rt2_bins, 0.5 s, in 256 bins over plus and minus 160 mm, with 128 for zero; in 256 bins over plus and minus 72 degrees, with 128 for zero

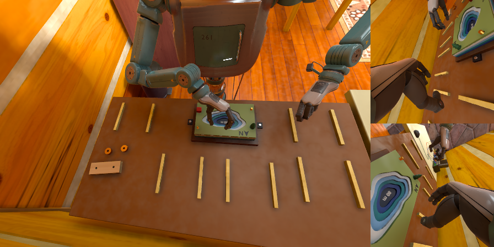R 448 19 128, 46 7 -89, 26 94 21, 45, tips 15 16 124, 23 77 125, 6 77 125. L 416 328 139, 45 10 -89, -65 72 -24, 28, tips 16 -17 107, 16 -76 107, 6 -43 74. Base. Camera 745 -11 722, -44 -16 -89, -11 99 -12

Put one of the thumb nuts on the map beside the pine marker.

0 147 35 131 143 132 107 152 128 131 128 128 125 128 128 127 128 128 128 128 128 128 128 181 128 128 128 128 128 128 128 128 128 128 128 128
